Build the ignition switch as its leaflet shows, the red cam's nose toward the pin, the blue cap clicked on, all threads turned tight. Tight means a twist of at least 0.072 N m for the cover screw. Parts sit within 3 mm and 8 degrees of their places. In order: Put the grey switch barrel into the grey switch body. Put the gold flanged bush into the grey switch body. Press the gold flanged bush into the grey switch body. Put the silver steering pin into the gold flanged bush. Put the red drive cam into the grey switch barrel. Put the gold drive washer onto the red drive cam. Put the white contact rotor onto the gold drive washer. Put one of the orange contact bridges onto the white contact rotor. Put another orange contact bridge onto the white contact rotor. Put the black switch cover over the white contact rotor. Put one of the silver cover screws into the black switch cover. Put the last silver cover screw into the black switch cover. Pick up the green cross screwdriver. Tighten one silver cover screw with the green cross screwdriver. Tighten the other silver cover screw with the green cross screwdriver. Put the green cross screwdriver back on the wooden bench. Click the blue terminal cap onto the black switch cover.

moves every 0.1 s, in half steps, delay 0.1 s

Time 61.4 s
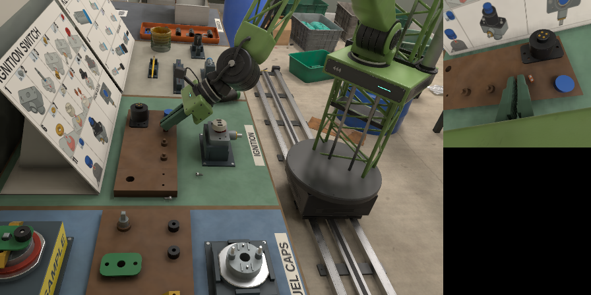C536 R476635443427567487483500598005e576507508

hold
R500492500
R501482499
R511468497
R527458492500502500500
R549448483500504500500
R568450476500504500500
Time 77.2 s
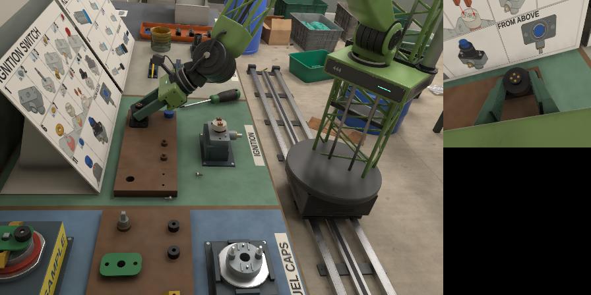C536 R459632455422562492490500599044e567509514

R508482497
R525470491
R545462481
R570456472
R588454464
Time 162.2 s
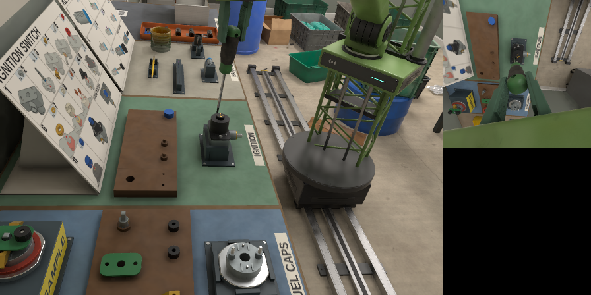C536 R515572435498600501587501549032e587499524

R498500514503422500500
R498498514503424500500
R498496514503424500500
R498500514503424500500
R499498516503424500500
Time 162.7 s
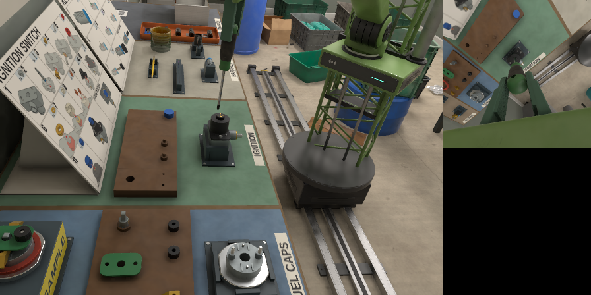C536 R514572439497600502533499595032e588496527

R498498514503424500500
R496500513504422498500
R498500514504424498500
R499506513503432500500
R499516510503442500500
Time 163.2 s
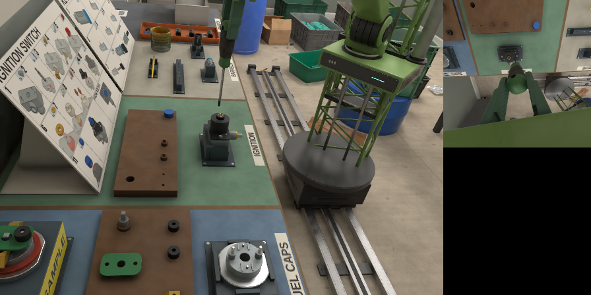C536 R513572443496600502462496593032e589493530

R499530507503460500500
R499540504500476500500
R501536501500488500500
R501526501
R501514499
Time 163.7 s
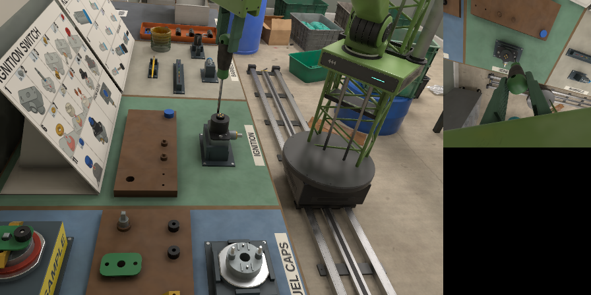C536 R513581445495600502438495579032e588493530

hold
R500500500
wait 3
R499498501499500499500
R497500500
R493500502498500496500
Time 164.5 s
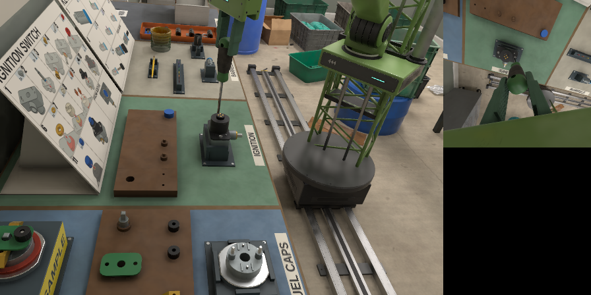C536 R513582445496600502439496579032e588493530

R493502502497500494500
R493502504497500494500
R494502503498500496500
R496506502
R499510501499500499500
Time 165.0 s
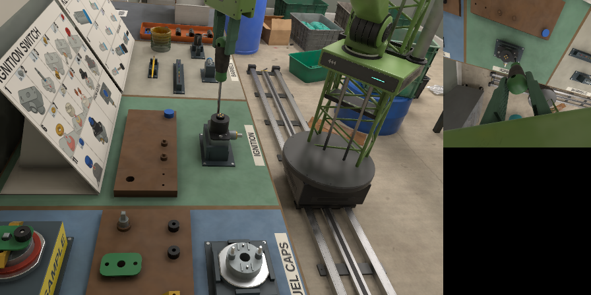C536 R512582445500600500438500579032e586494531

R500506500
R500506500
hold
hold
R499504499
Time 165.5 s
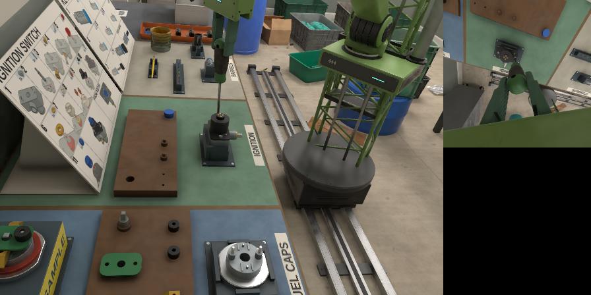C536 R511583445500600500438500579032e585494531

R499502499
R500496500
R501492499
R501490499
R500494500
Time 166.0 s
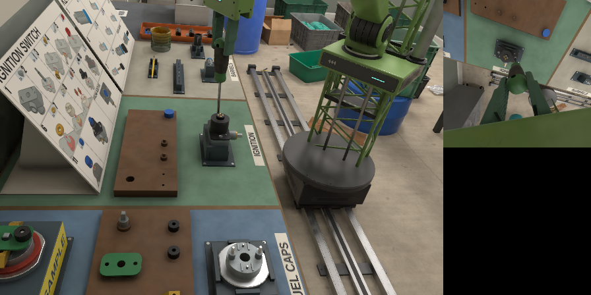C536 R511583445500600500438500579032e585494531

hold
hold
hold
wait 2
R501498499501500501500
R506498497502500504500
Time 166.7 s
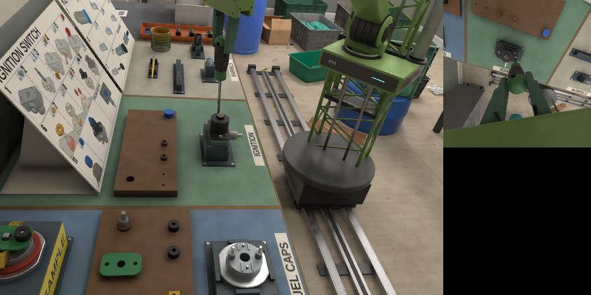C536 R511581445500600500438500579032e585494531

R508500497503500506500
R507498498503500506500
hold
hold
R501500499
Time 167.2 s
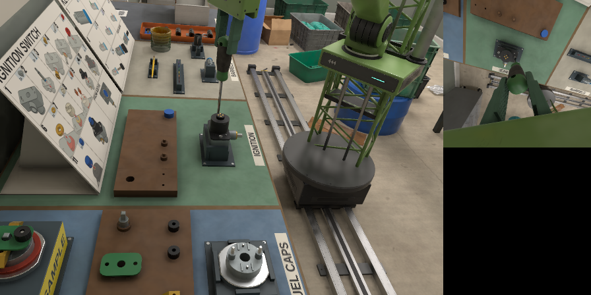C536 R513581445496600501439497579032e588493530

hold
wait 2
R499500501
R496500502499500499500
R493500502498500496500
R493502502497500494500
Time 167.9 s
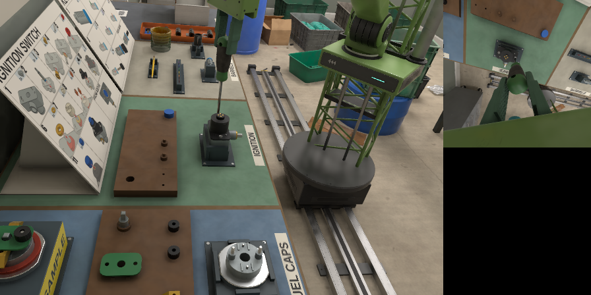C536 R512581445497600501438498579032e587493531

R494506503498500496500
R497508503500500497500
R497508500
R499506499
hold
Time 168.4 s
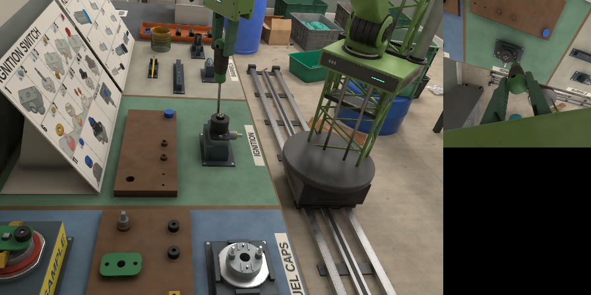C536 R511583445500600500438500579032e585495531

hold
R501504501500534500500
R504504504500570500500
R504504504500582500500
R504504504500582500500
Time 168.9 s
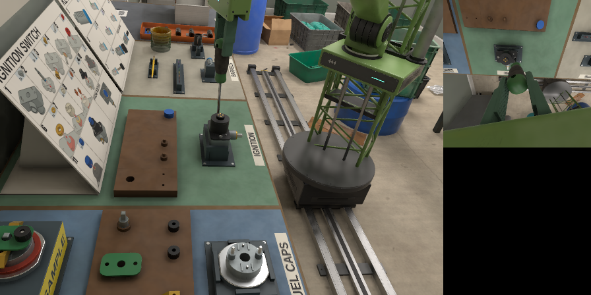C536 R512583446500600500467500594032e585495531

R506504503500580500500
R506504503500580500500
R506504500500580500500
R506504500499582499500
R506504500500582500500
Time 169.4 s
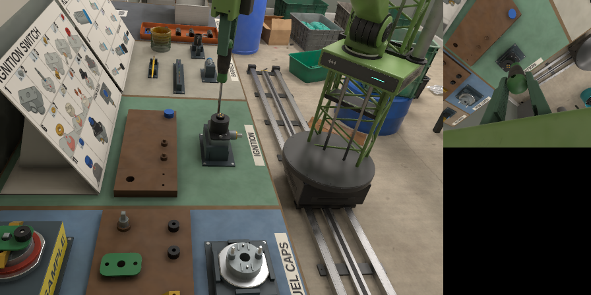C536 R513583446500600500541500591032e586493531

R506504500500580500500
R506502497500580500500
R506502497500580500500
R504502496500580500500
R504502496500580500500
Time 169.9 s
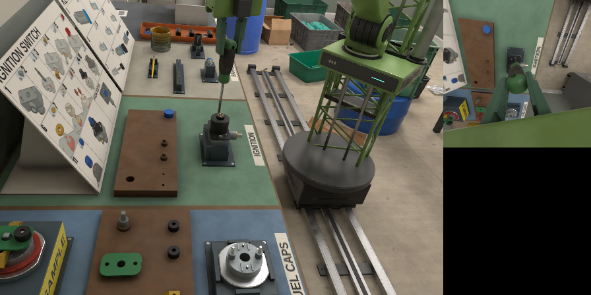C536 R515583446500600500592500539032e587493531

R503502494500580500500
R503502494500580500500
R501502493500580500500
R501502493500580500500
R500502494500580500500
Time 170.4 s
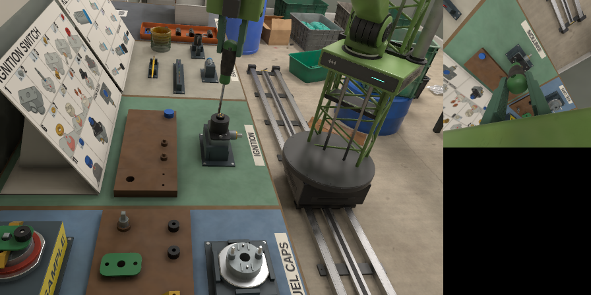C536 R516583445500600500596500472032e588493531

R498502493500580500500
R498502493500582500500
R497502494500582500500
R496502496499582501500
R496502496500582500500
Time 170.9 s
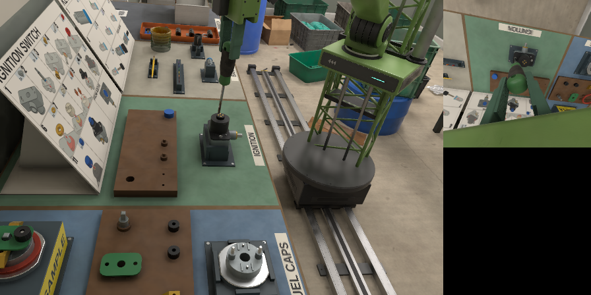C536 R515583443501600500543500410032e587495529

R496502496500582500500
R494502497500582500500
R494502497500582500500
R493502499501582501500
R494502500501582501500
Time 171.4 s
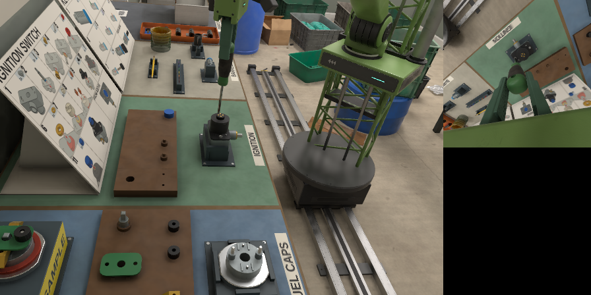C536 R514583442500600499467500406032e586496529

R493502502500582500500
R493502502500582500500
R494502503501582499500
R496502504500582500500
R496502504500582500500
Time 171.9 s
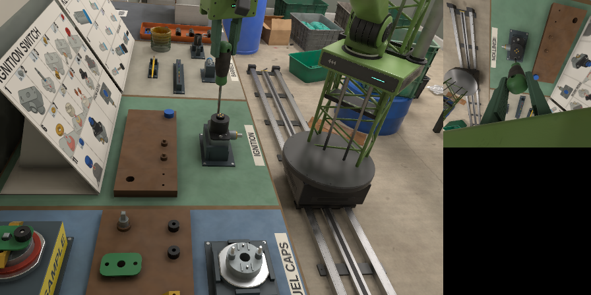C536 R512583442500600500414500449032e585497529

R496502504501582499500
R497502506501582499500
R499502507500582500500
R499502507500582500500
R499498504501554499500
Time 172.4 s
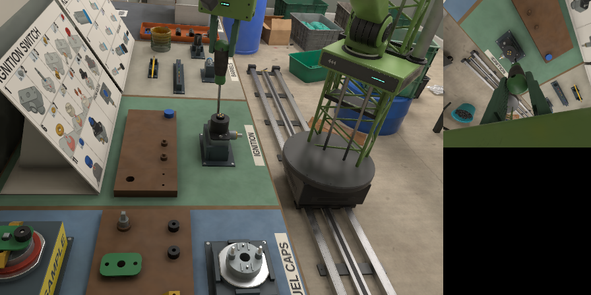C536 R511583444499600499403500524032e585496530

R501492501501512499500
R501490499500470500500
R501492496500438500500
R500498494500424500500
R501500493500420500500
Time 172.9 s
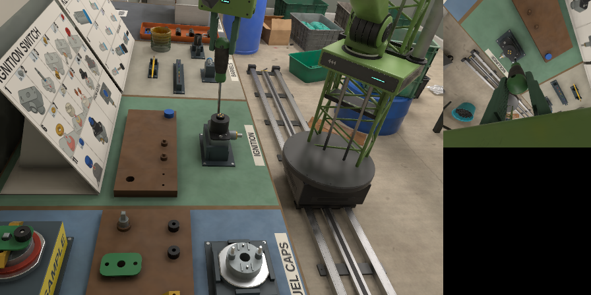C536 R511582443500600500401500517032e585496530

R504498496500420500500
R504500496500420500500
R504500496500420500500
R506498497500420500500
R506500497500420500500
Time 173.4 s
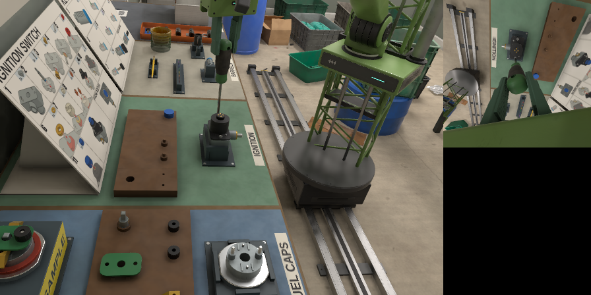C536 R512582442500600500413500451032e585496529

R507498498500420500500
R507500498500420500500
R506500500500418500500
R506500500500418500500
R507500501501420499500
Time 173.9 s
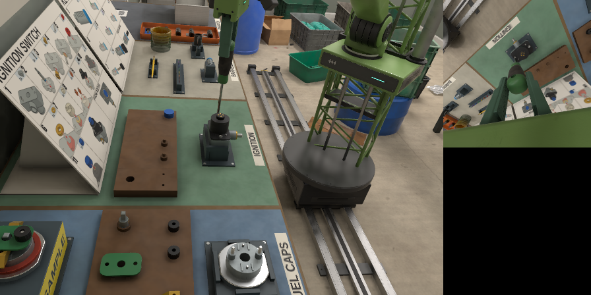C536 R514582442500600500479500402032e586495529

R507498504501420499500
R504500504500420500500
R504500504500420500500
R504500504500420500500
R503500506500420500500
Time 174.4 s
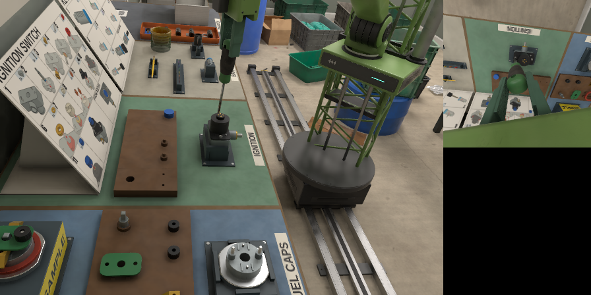C536 R515582443500600500552500415032e587494529

R502498507500418500500
R500500506500418500500
R500500506500420500500
R499498507500420500500
R499498507500420500500
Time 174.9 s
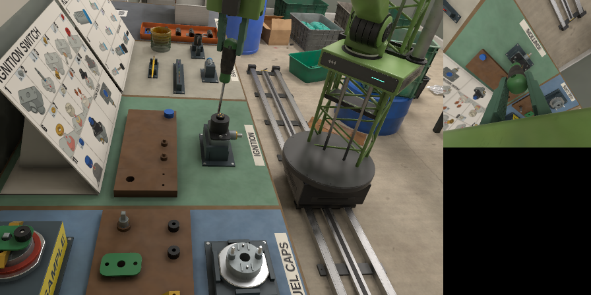C536 R516582444500600500597500475032e588493531

R497500506500420500500
R497500506500420500500
R496498504500420500500
R494498503500420500500
R494500503500418500500
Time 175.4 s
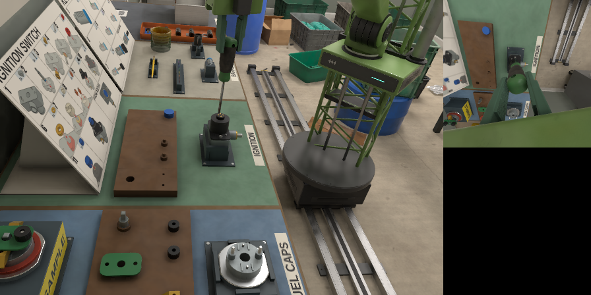C536 R515582446500600500587500549032e588492532

R494500503500418500500
R493500502500422500500
R494504500500440500500
R497512500500462500500
R499510501500482500500
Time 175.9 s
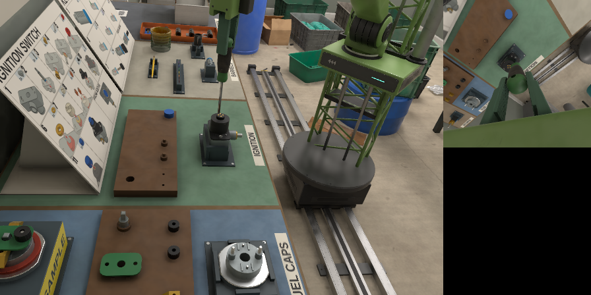C536 R513583446500600500539500592032e587493532

hold
hold
hold
R503502500500534500500
R506502500500568500500
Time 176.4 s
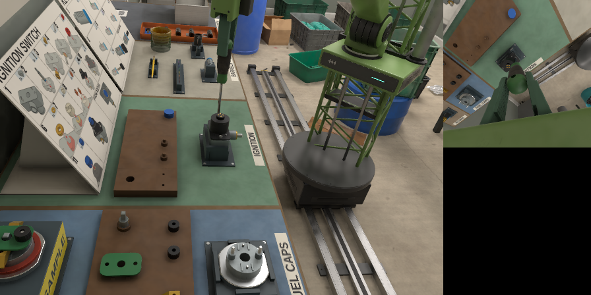C536 R513583446500600500534500594032e586493532

R507502498500580500500
R506502497500580500500
R504502496500580500500
R504502496500580500500
R504502496500580500500
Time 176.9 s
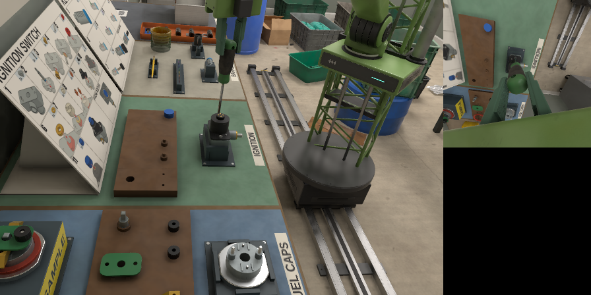C536 R515583446500600500590500543032e587493531

R504502496500580500500
R503502494500580500500
R501502493500580500500
R501502493500580500500
R500502494500580500500
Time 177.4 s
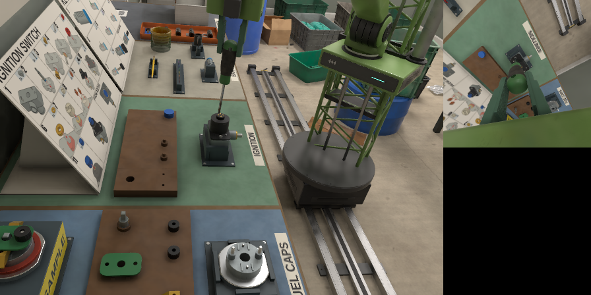C536 R516583444500600500595500470032e588493531

R498502493500580500500
R498502493500578500500
R498504493500578500500
R497502494499580501500
R496502496500580500500
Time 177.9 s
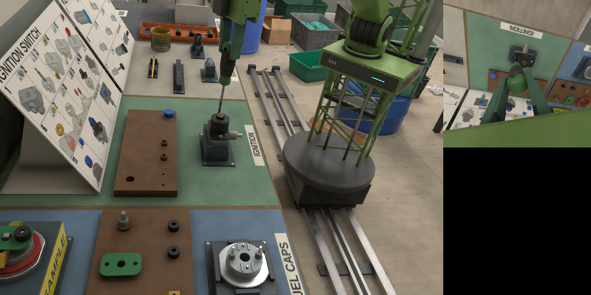C536 R515583443500600500549500413032e587494530

R496502496500582500500
R494504497500582500500
R494502497500582500500
R494502497500582500500
R493502499500582500500
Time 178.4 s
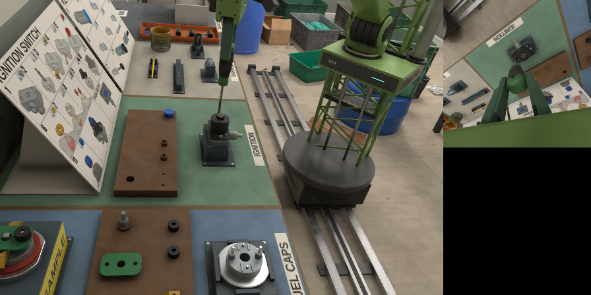C536 R514583442500600500474500404032e586496529

R493502502500582500500
R493502502500584500500
R494502503501584501500
R494502503500582500500
R496502504500582500500
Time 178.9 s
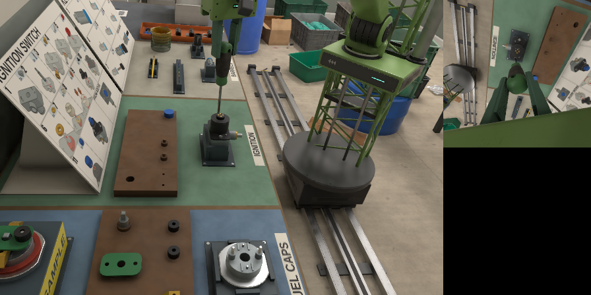C536 R512583442500600500413500450032e585496529

R496502504501582499500
R497502506501582499500
R497502506500582500500
R499502507500582500500
R500500506501570499500
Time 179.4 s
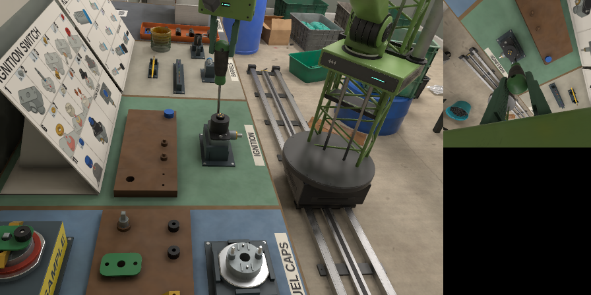C536 R511583444500600500403500526032e585496530

R500494503501530499500
R500490500500486500500
R500492497500450500500
R500496494500428500500
R501500493500420500500
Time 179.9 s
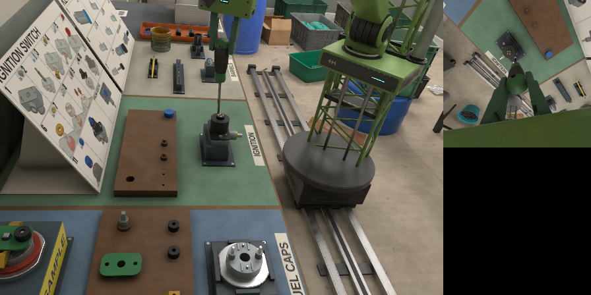C536 R511582444500600500403500523032e585496530

R504498496500420500500
R504498496500420500500
R504500496500420500500
R504500496500420500500
R506498497500420500500
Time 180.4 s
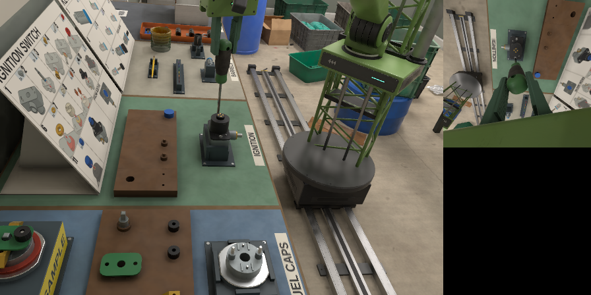C536 R512582442500600500414500449032e585496529

R506500497500418500500
R507500498500418500500
R507500498500420500500
R507498501500420500500
R506500503500420500500
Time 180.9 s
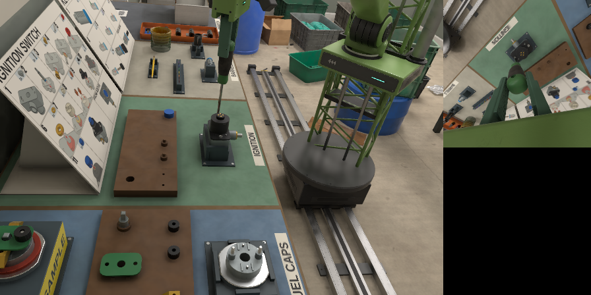C536 R514582442500600500473500404032e586496529

R506500503501420499500
R506500503501420499500
R504502504500420500500
R506500505500418500500
R503498506500418500500
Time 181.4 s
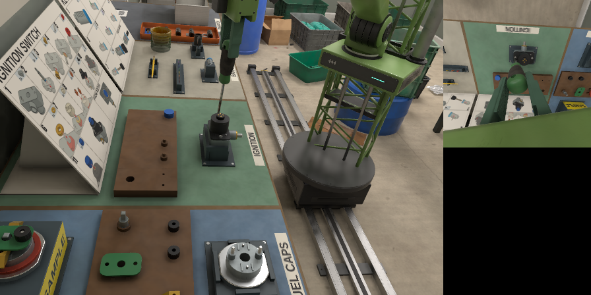C536 R515582443500600500547500412032e587494529

R502500504500420500500
R502498507500420500500
R502500507500420500500
R499500507500420500500
R497498506500420500500
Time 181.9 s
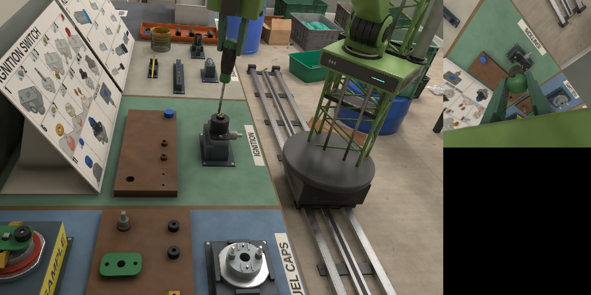C536 R516582444500600500592500462032e588493531

R497498506500420500500
R497498506500420500500
R496500504500418500500
R496500504500418500500
R494500503500420500500
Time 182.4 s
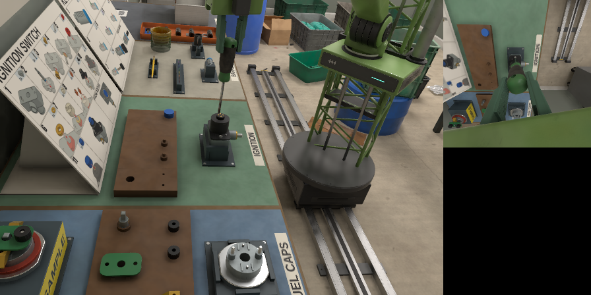C536 R515582446500600500590500544032e587493531

R494498503500420500500
R493500502500420500500
R496502502500430500500
R496510502500454500500
R497510500500476500500
